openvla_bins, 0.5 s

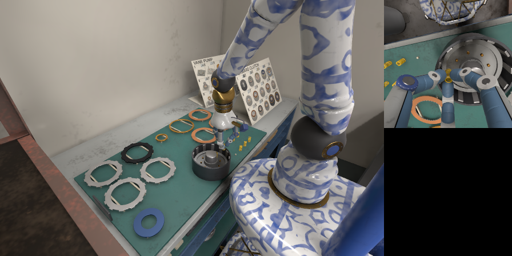R 120 59 724, 10 83 56, -99 15 -5, 8, tips 0 -12 146, 11 6 146, -10 6 147. Base. Camera 562, -1 -84 -54

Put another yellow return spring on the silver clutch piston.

120 156 139 129 129 125 0 128 128 128 128 128 128 128 128 128 128 128 128
